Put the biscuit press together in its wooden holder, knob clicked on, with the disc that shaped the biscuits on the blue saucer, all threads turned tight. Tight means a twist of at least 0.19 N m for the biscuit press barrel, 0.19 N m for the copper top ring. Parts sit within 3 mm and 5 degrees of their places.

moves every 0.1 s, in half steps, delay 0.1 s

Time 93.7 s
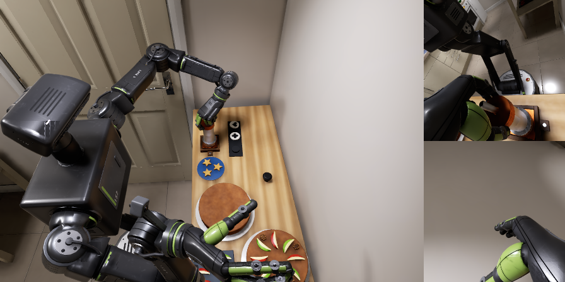C550 R517601287593484533529480407096t515488623i521606624m504606625r487607622l472604602e473689281 L486706444499600500583500555050t517487625i523421625m506422625r490457556l478458551e441642476

L498500500500504498500t501500500i500499500m500499500
Lt501502500i500497500m500498500
Lt500504500i500495500m500496500
L496498499502502500500t499511499i500487500m500487500r500502502l500501502
Lt498510499i500490500m501486500r500501504l500501503
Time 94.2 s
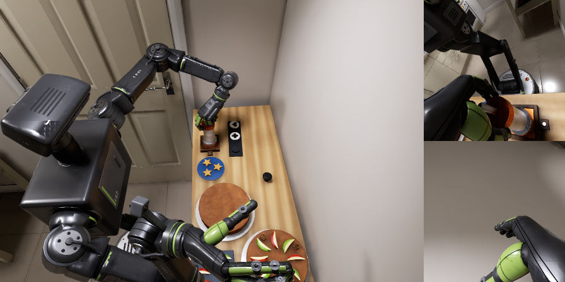C550 R517601287593484533529480407096t515488623i521606624m504606625r487607622l472604602e473689281 L486707444500600500584500554058t518491624i523417625m506418625r490457556l478458551e441642476

L498496498t498505500i500495500m501492500
Lm501499500r500501506l501502505
Lt499498500m500502500l501501504
Lt499498500r500501505l500500503
Lm500501500r500500502l500500502
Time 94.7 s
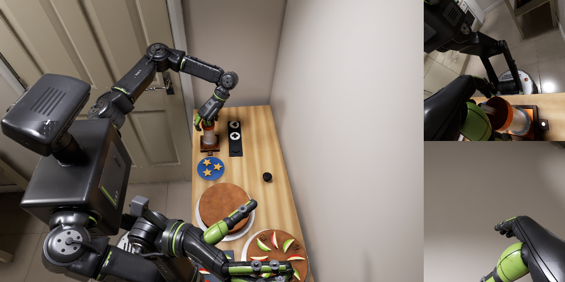C550 R517601287593484533529480407096t515488623i521606624m504606625r487607622l472604602e473689281 L486706444500600501584500554073t516498624i523409625m506409625r490460564l478461557e441642476

L498496498r500500502
L496480498
L496458498l501500501
L503452492500496500500
L514458486500488500500
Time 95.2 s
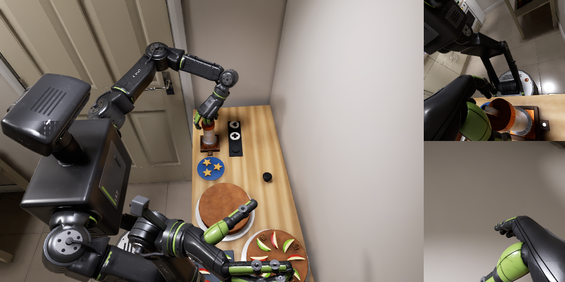C550 R517601287593484533529480407096t515488623i521606624m504606625r487607622l472604602e473689281 L486701444500600500584500554072t515497624i523409625m506409625r490460566l478461559e441640476

L525472475500472500500
L534490468500456500500e511492491
L537504466500440500500e504498497
L534510468500428498500e489502507
L530512470498422498500
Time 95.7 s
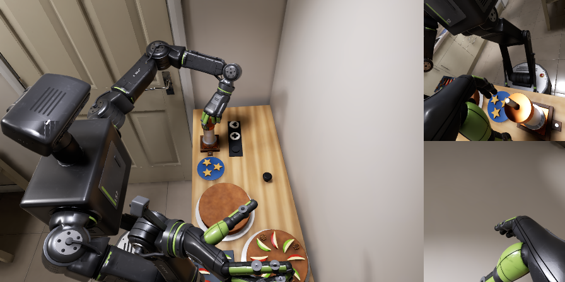C550 R517602287593484533529480407096t515488623i521606624m504606625r487607622l472604602e473689281 L495698436499600501557500582072t515497624i523409625m506409625r490460566l479461559e442639475

L528512471498422498500
L526514473498422498500
L528514473500422498500e472504514
L528514473500422498500e474496511
L528514471500422498500e479500509
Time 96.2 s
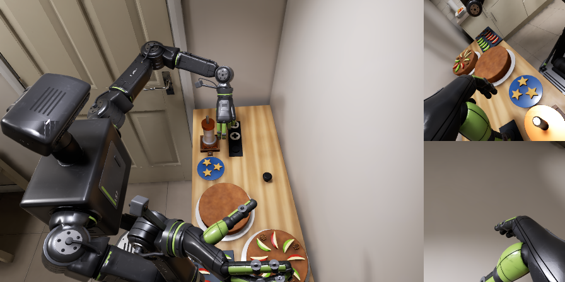C550 R517601287593484533529479407096t515488623i521606624m504606625r487607622l472604602e473689281 L504702429499600501480499598072t515497624i523409625m506409625r490460566l479461559e434641479

L528516473498422498500e481506510
L527516475499424496500
L525514475500428498500
L521510477500436498500
L521510479498442498500e520488488
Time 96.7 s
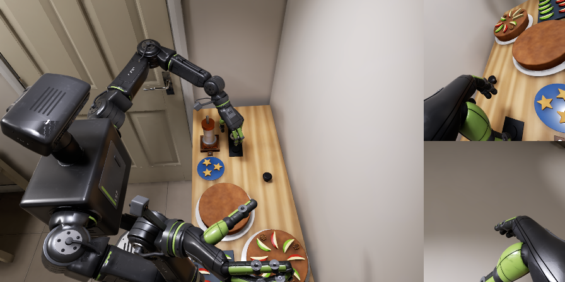C550 R517601287593484533529479407096t515488623i521606624m504606625r487607622l472604602e473689281 L511707423499600500426499567072t515497624i523409625m506409625r490460566l479461559e434638479

L521512479496440499500e523508491
L521514479496436499500e532528490
L525514479494430499500e540536485
L527516477488426500500e549528476
L527516477486424498500
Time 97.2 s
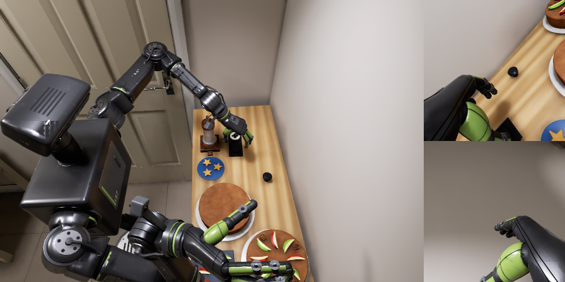C550 R517601287593484533529480407096t515488623i521606624m504606625r487607622l472604602e473689281 L517711417500600496401500514072t515497624i523409625m506409625r490460566l479461559e443644475

L527514475486422496500
L525516475485422494500
L525518475485422492500e563512450
L525518475485424490500
L528518471485428488500
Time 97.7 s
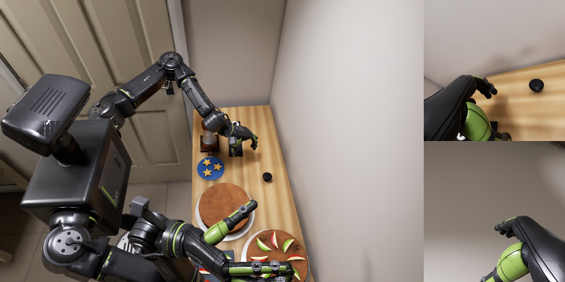C550 R517602287593484533529480407096t515488623i521606624m504606625r487607622l472604602e473689281 L526716410511598485417501444072t515497624i523409625m506409625r490460566l479461559e459648463

L535524466486440486500
L542532459484456482500
L546534458484472480500
L546530460488488480500e526530459
L539522467492498485500e521522462
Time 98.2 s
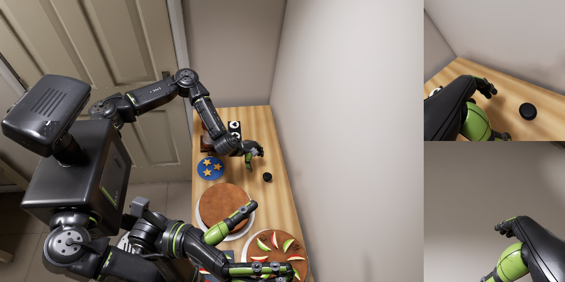C550 R517602287593484533529480407096t515488623i521606624m504606625r487607622l472604602e473689281 L538724400532593480448500415072t515497624i523409625m506409625r490460566l479461559e470658448

L527514475e516512470
L516508484
L505504493
L500498498498500498500
hold
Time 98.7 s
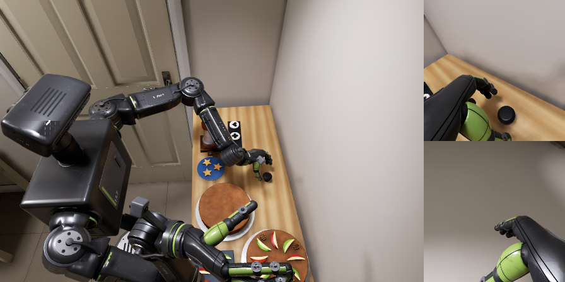C550 R517602287593484533529480407096t515488623i521606624m504606625r487607622l472604602e473689281 L544728395537590478448501415072t515497624i523409625m506409625r490460566l479461559e472660444

hold
L506510499t500494500i500505500m500505500
L514522498
L513532496500500502500t500494500i500505500m500505500
L509534495t500498500i500501500m500501500
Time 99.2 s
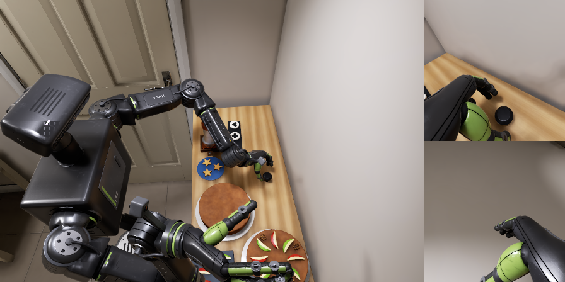C550 R517601287593484533529480407096t515488623i521606624m504606625r487607622l472604602e473689281 L546731395537590478448500415063t515492624i523414625m506414625r490460566l479461559e473663441

L504528497t500489500i500505500m500505500r500500499l500500499
L500520498t500499500i500501500m500501500r501500500l500501500
Lt500489499i500506500m500506499r500500499l500500499
L498502500t500504500i501500500m500499500r500500501l500500501
Lm500499500
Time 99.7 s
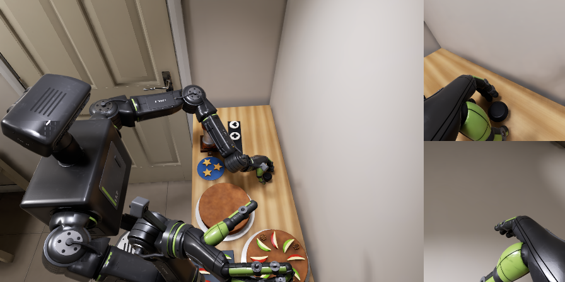C550 R517602287593484533529480407096t515488623i521606624m504606625r487607622l472604602e473689281 L547738394536590477448500415050t515484624i523418625m506418625r490460566l479461559e473666439

Li500498500
hold
hold
L498496502
L498496504
hold
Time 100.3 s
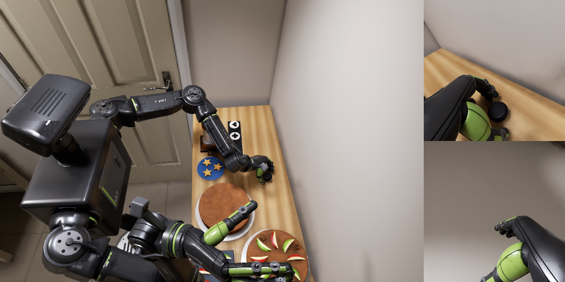C550 R517602287593484533529480407096t515488623i521606624m504606625r487607622l472604602e473689281 L547738394536590478448500415057t515489624i524417625m506416625r490460567l478461560e473666440

hold
hold
L498498498t500487500i500512500m500512500
L499498496
Lt500488500i500512500m500512500
Lt500490500i500506500m500511500
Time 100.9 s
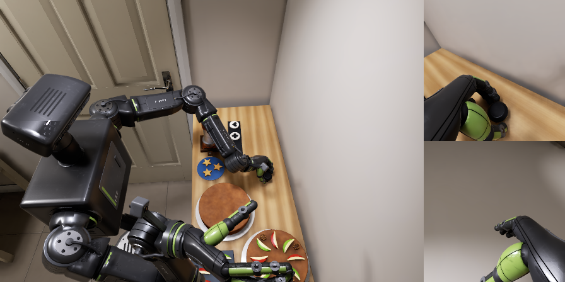C550 R517602287593484533529480407096t515488623i521606624m504606625r487607622l472604602e473689281 L547738394536590478448500415035t515478625i524428626m506429625r490460567l478461560e473666439

Lt500503500i500501500m500505500
Lt500493499i499505499m500503499r500500499l501500499
Lt502475492i498513496m499509495r500500497l501500497
Lt503466488i498516495m499512494
Lt503469489r500500497
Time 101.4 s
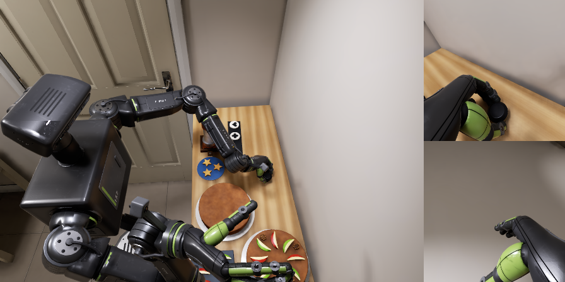C550 R517602287593484533529480407096t515488623i521606624m504606625r487607622l472604602e473689281 L547738394536590478448500415031t515477624i523430625m506431625r490460564l479461558e473666439

L498492502t503468489i498518495m500515495r500500497l501500497
L496472503i498519495m500516495r500500497e501482504
L489448509t503467488m500516494r500500497e498468516
L472432527500502500500t503466487i498519494r500500497l500500498e482462544
L456426547500506500500t503465487i498520494m499517494l500500498e467456566
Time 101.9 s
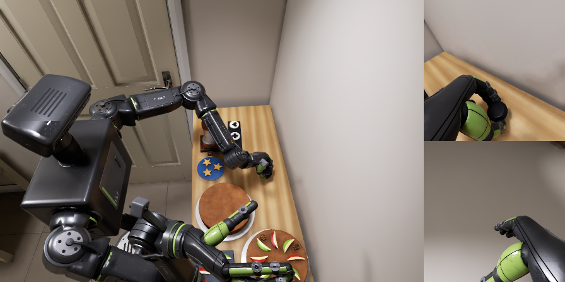C550 R517602287593484533529480407096t515488623i521606624m504606625r487607622l472604602e473689281 L545728396536590477447500415030t515476624i524430625m506431625r490460560l479461554e472660444

L444428559500510500500t504463485i497521493m499518493r500499497l500500498e451452582
L437434566500512500500t505459483i497523493m499520492l500499498
L434438570502514500500t505458481i497523492m500520491
L434442570502514502500i497524492r500499499
L434446570500514502500l500499499
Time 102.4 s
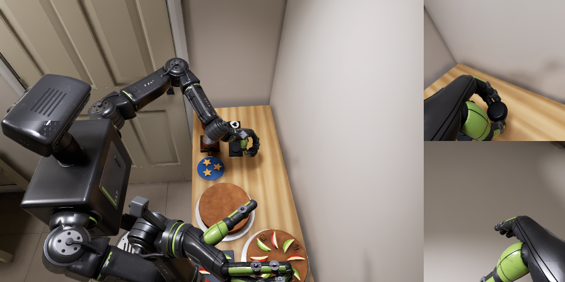C550 R517601287593484533529479407096t515488623i521606624m504606625r487607622l472604602e473689281 L528711414534590474438500421030t515476624i525431625m507431625r490459557l479460552e454650468

L432448572500514500500
L432448572502514500500t506458481r499499499e389486564
L432448572502516502500
L432450570500516502500t505460483i497522493m498519492r499499499l500499500
L432452570500514502500
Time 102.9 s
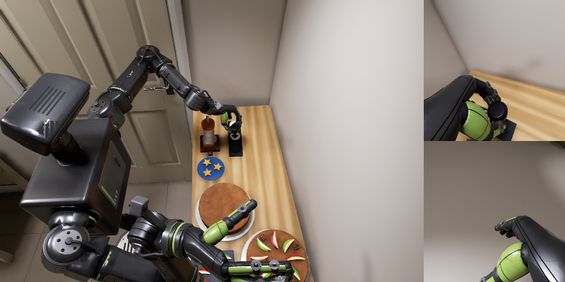C550 R517601287593484533529479407096t515488623i521606624m504606625r487607622l472604602e472689281 L510697434529591470428500431030t515476624i524431625m507431625r490458556l478459551e423648484

L433450568502512500500t505461484r500499499
L437452564502512500500
L446456556t505462484i497521493
L456462545500506500500t505463485m500518493
L466472532
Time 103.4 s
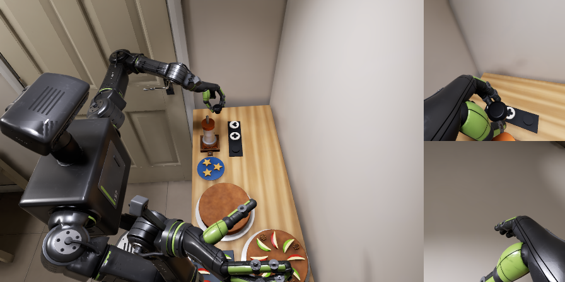C550 R517601287593484533529479407096t515488623i521606624m504606625r487607622l472604602e472690281 L494684452527591467422501438030t515476624i524430625m506431625r490457556l478458551e396655487

L477480523e474520495
L486488512e488510498
L494492503e498506498
Le500500500
hold
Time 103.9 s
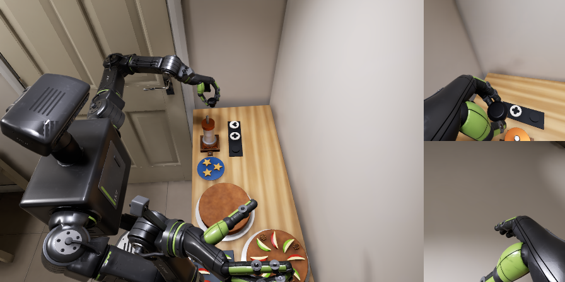C550 R517601287593484533529479407096t515488623i521606624m504606625r487607622l472604602e473689281 L492682454526591467422501438030t515476624i524430625m506431625r490457556l478458551e392657487

hold
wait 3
L497498496
hold
hold
hold
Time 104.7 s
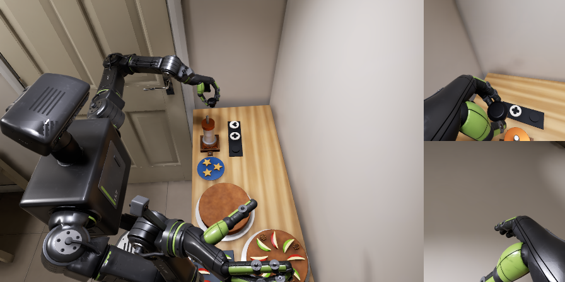C550 R517601287593484533529480407096t515488623i521606624m504606625r487607622l472604602e472690281 L492682454526591467422500438030t515476624i524430625m506431625r490457556l478458551e392657487

L487496476
L473494456
L470498452
L473504458
L484516472
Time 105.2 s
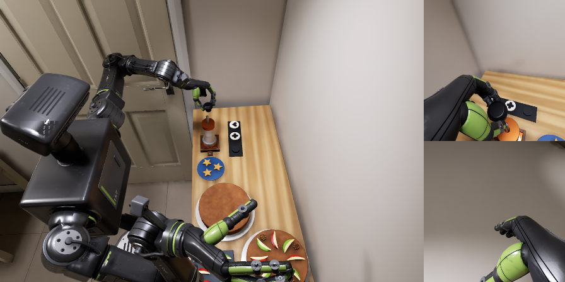C550 R517601287593484533529480407096t515488623i521606624m504606625r487607622l472604602e472690281 L486683445527591468422501438030t515476624i524430625m506431625r490457556l478458551e391657487

L493522489
L499516496
L498504498
hold
hold
hold
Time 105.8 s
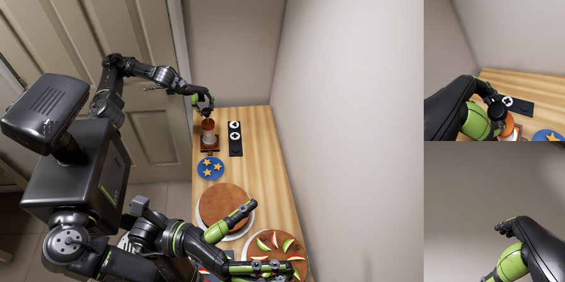C550 R517601287593484533529480407096t515488623i521606624m504606625r487607622l472604602e473690281 L486686444526591467422500438030t515476624i524430625m506431625r490457556l478458551e391657486

L498502498
L498506498
L498510498
L498510498
L498508498
L498508498
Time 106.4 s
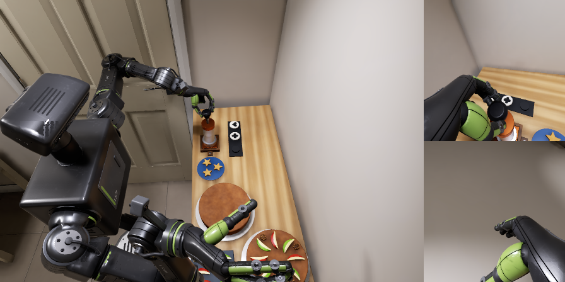C550 R517601287593484533529480407096t515488623i521606624m504606625r487607622l472604602e472690281 L486689444526591467422500438030t515476624i524430625m506431625r490457556l478458551e390657486

L498508498
L498508498
L496504498
hold
hold
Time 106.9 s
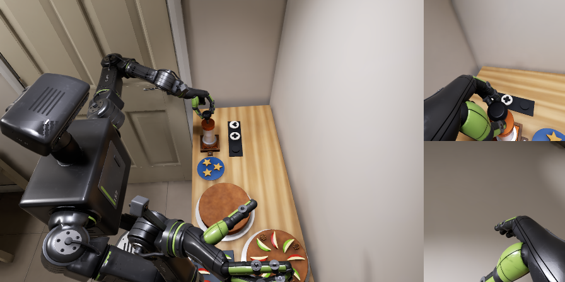C550 R517601287593484533529480407096t515488623i521606624m504606625r487607622l472604602e472690281 L486691444527591467422501438030t515476624i525430625m506431625r490457556l478458551e390657486

L498502498
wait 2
L496506498
L498508498
L496512498t503462485i496522493
L496514498t503461484
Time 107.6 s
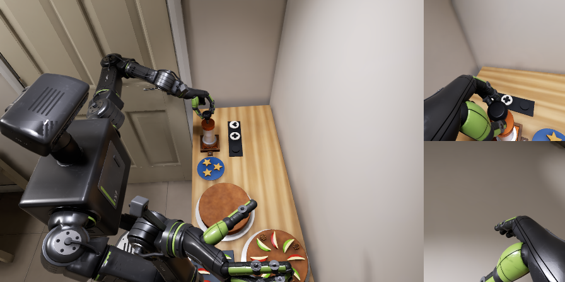C550 R516601287593484533529480407096t515488623i521606624m504606625r487607622l472604602e472690281 L486691444527591468422502438030t516476624i524430625m506431625r490457556l478458551e389657486

L496518498t503461483i497523492m500519492
L498522498499500504500t503460482i497524492
L498524500t504459482m499520492
L496526498
L502500500500500500500
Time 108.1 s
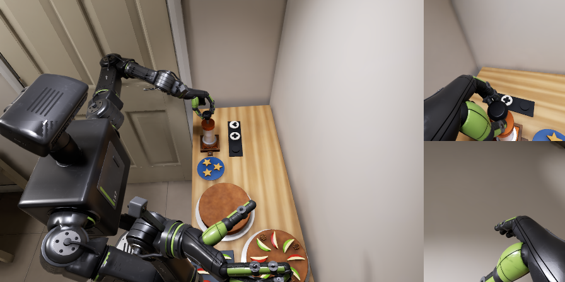C550 R516601287593484533529480407096t515488623i521606624m504606625r487607622l472604602e472690281 L486691444528590468421502438029t517476624i523430625m506432624r490457556l478458551e389657486

L500500500499500504500
Lt503458481i498524492
L496502498
hold
hold
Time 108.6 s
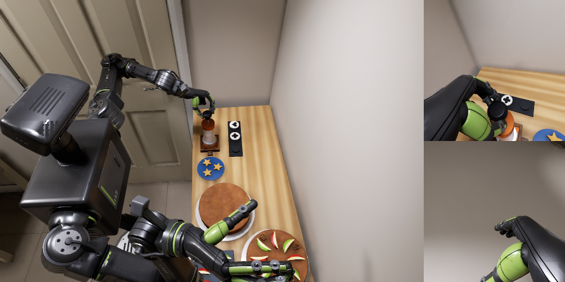C550 R517601287593484533529480407096t515488623i521606624m504606625r487607622l472604602e472690281 L486691444527591467421501438030t517476624i524430625m505432624r490457556l478458551e390657486

hold
L496502498
L496504498500500502500
L496506498t503459482i497523492m500519492
L496508498
L496512498
L496516498
L496518498t504457481m499520492
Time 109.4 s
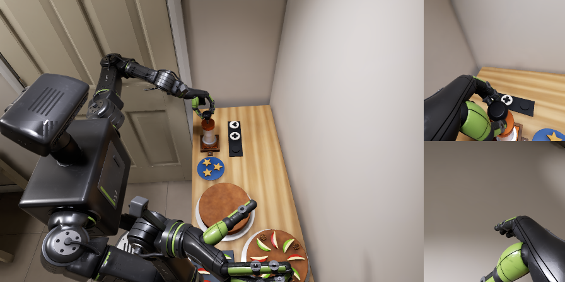C550 R516601287593484533529480407096t515488623i521606624m504606625r487607622l472604602e472690281 L486691444527591468421502438030t517476624i524430625m506432624r490457556l478458551e389657486

L496520498t504455479i496525491m499521491
L498524498
L498528498t503456479
Lt503455478m499521491
Lt503454478i498526491
